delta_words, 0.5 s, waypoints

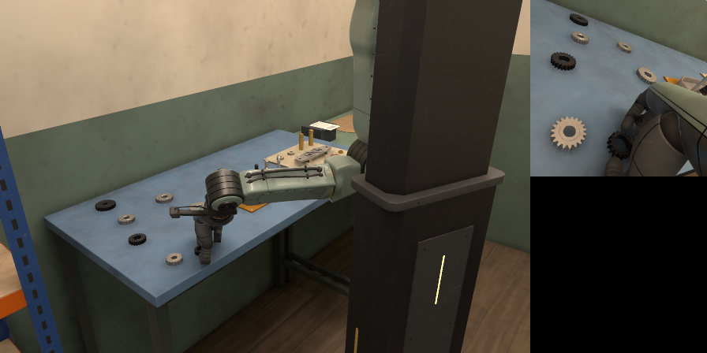R -168 603 903, -14 99 -3, -22 0 98, 27, tips 22 24 128, 22 88 130, 8 53 89, -13 49 80. Base. Camera 593, -1 40 91, 100 2 0

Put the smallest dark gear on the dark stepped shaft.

R down 2 tipaway 0 close 19t500513501i501488500m500500499r500500500 B500500500
